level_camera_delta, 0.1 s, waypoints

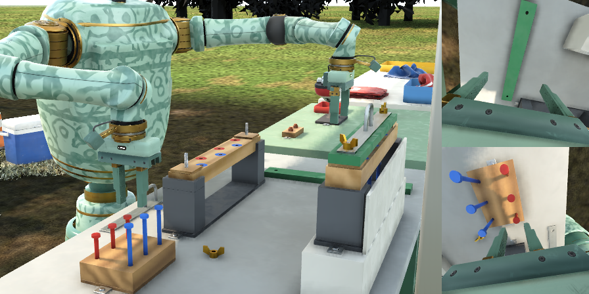R -171 368 1057, 0 100 1, -91 0 40, 36. L 316 296 1527, 0 100 -1, -40 -1 -92, 110. Base. Camera 486, 0 24 97, 100 0 0

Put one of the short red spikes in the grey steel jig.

R493519494500500500500 L500500500500501500500 B500500500
